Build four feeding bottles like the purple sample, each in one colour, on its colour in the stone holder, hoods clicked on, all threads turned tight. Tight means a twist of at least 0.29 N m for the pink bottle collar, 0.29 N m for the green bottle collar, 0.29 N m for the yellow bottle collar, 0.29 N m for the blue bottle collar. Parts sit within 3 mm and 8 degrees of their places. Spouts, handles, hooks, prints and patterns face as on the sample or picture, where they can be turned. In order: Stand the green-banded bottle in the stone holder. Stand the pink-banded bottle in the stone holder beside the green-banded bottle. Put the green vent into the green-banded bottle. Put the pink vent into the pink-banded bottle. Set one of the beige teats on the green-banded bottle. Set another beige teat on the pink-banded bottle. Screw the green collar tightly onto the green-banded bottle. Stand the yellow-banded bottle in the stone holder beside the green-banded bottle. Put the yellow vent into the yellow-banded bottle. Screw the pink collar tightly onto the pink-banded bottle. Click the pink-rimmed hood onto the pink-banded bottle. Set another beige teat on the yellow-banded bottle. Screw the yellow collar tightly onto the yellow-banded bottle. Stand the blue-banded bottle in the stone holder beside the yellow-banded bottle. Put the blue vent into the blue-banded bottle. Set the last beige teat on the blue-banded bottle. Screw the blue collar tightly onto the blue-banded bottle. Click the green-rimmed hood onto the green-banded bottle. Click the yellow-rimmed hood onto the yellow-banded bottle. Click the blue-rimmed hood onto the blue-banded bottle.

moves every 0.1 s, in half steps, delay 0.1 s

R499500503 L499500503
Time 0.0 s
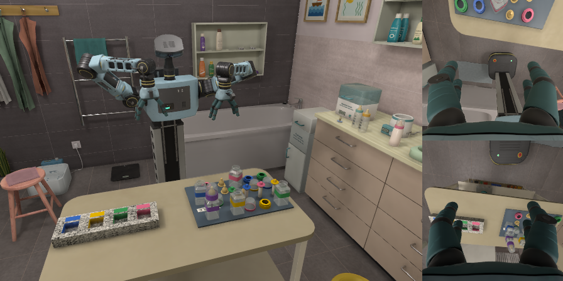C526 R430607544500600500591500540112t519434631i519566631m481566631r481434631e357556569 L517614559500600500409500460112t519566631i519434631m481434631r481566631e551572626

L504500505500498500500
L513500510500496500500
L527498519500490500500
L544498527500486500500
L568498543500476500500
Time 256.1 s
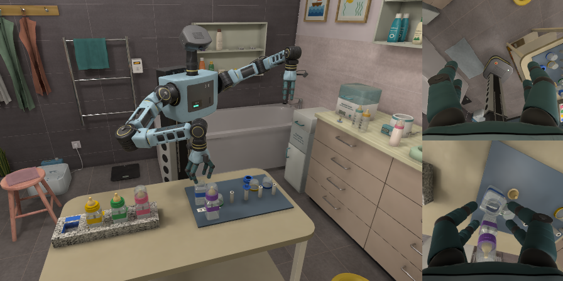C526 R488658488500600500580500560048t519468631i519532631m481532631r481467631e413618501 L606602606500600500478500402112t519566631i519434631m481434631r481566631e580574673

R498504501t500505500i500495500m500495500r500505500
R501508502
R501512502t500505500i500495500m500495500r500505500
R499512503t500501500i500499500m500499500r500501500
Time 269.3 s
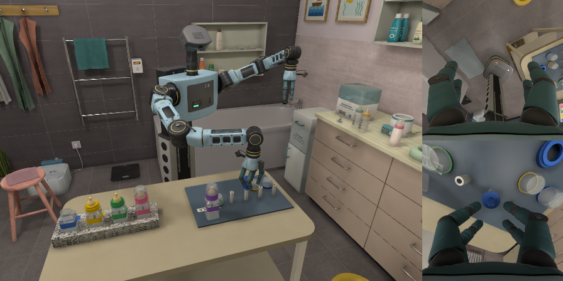C526 R543667489500600500570500571036t519474631i519526631m481526631r481474631e467614501 L606602606500600500478500402112t519566631i519434631m481434631r481566631e580574673

hold
R496500500
hold
R496502500
R495510498
R493518499
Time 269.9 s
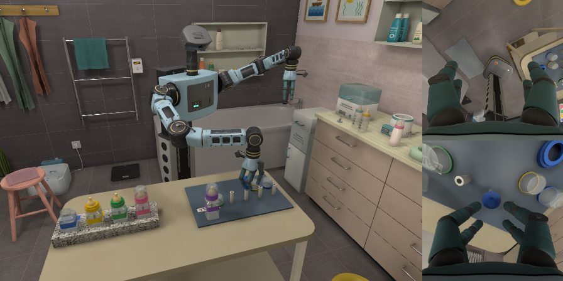C526 R543668489500600500570500571036t519474631i519526631m481526631r481474631e467614501 L606602606500600500478500402112t519566631i519434631m481434631r481566631e580574673

R493522499
R496520500
R497514499
hold
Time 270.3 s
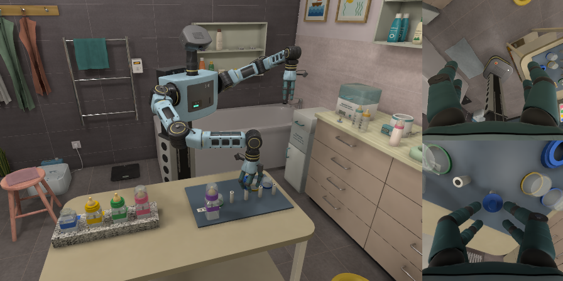C526 R542671488500600500570500571036t519474631i519526631m481526631r481474631e466615501 L606602606500600500478500402112t519566631i519434631m481434631r481566631e580574673

hold
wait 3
R496498500
R493498499
hold
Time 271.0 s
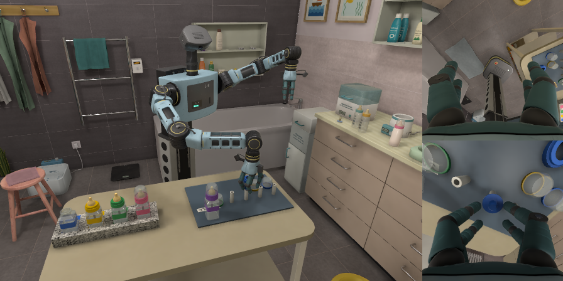C526 R542672488500600500570500571036t519474631i519526631m481526631r481474631e466616502 L606602606500600500478500402112t519566631i519434631m481434631r481566631e580574673

hold
hold
hold
Rt500504501i500495500m500496501r500504501
hold
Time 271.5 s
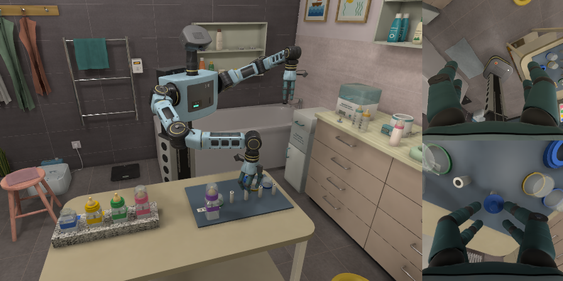C526 R542672488500600500570500571035t519474631i519526631m481526631r481474631e466616501 L606602606500600500478500402112t519566631i519434631m481434631r481566631e580574673

Rt500504500i500495500m500496500r500505500
Rt500505500i500500499m500495500r500506500
Rt500506500i500501500m500494500r500506500
Rr500506500
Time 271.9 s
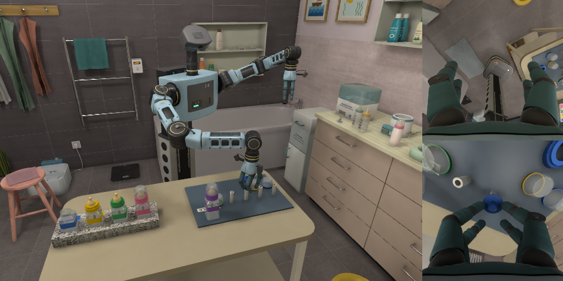C526 R542671488500600500570500571027t519480631i519523631m481521631r481480631e466616501 L606602606500600500478500402112t519566631i519434631m481434631r481566631e580574673

Rt500506500m500495500r500506500
Rt500506500m500494500r500506500
Rt500506500r500506500
Rt500507500m500495500r500506500
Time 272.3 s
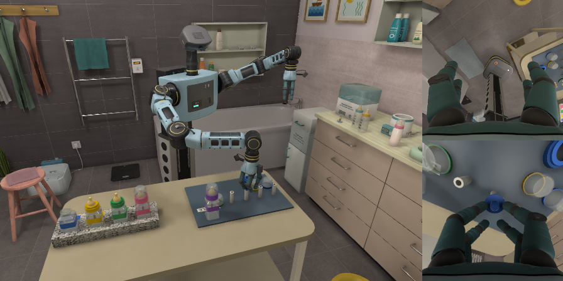C526 R542671488500600500570500571023t519485632i519524631m481514631r481487631e466615501 L606602606500600500478500402112t519566631i519434631m481434631r481566631e580574673

Rt500501500m500494500r500506500
Rr500506500
Rm500494500r500505500
Rt500504499i500497499m500498499r500502499
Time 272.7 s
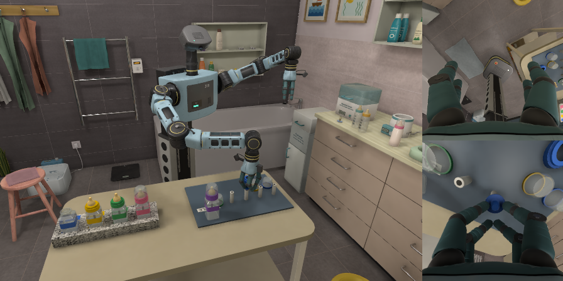C526 R541671488500600500570500572021t519487632i519524631m481509631r481493632e466615501 L606602606500600500478500402112t519566631i519434631m481434631r481566631e580574673

Rt500507498i500492498m500494497r500506497
Rt500510496i500487496m500489494r500511494
R499498503t500511495i500487496m500488494r500512493
R499488503
